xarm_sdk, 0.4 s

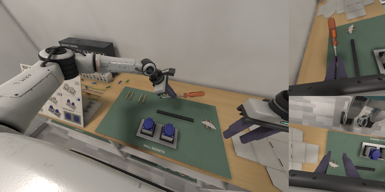R 367 -249 190, 0 1 -100, 0 100 1, 44. L 571 -24 122, 25 -59 -77, -97 -12 -22, 5. Base. Camera 145 24 545, 64 21 -74, 31 -95 0
right.set_servo_cartesian([367.0, -249.2, 189.5, 179.5, -0.1, -179.9])
right.set_gripper_position(291)
left.set_servo_cartesian([570.7, -23.9, 122.5, -164.0, -36.6, -92.6])
left.set_gripper_position(32)
base.move(0.0, 0.0, 0.0)

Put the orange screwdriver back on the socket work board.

right.set_servo_cartesian([367.3, -249.5, 189.4, 179.8, -0.3, -179.9])
left.set_servo_cartesian([601.8, -37.6, 73.2, -164.8, -11.6, -91.9])
left.set_gripper_position(0)
